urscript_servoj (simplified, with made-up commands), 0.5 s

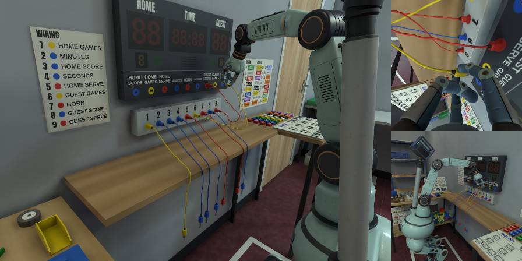R joints 23 4 80 1 58 5, 517 -217 1141, 41 -23 -88, 79 -40 47, 21, tips 0 28 101, 14 3 146, -13 4 146. Torso joints 154. Base. Camera -92 719 1262, 62 -72 -32, -74 -67 5
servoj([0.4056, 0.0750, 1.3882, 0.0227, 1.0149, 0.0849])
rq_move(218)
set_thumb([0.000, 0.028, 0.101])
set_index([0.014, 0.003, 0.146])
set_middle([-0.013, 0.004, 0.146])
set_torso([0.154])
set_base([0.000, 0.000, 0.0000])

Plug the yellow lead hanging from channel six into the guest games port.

servoj([0.5073, 0.3255, 1.0063, 0.2515, 1.2991, -0.4669])
rq_move(245)
set_index([0.003, 0.002, 0.142])
set_middle([-0.001, 0.003, 0.142])
set_base([0.000, 0.000, 0.0001])
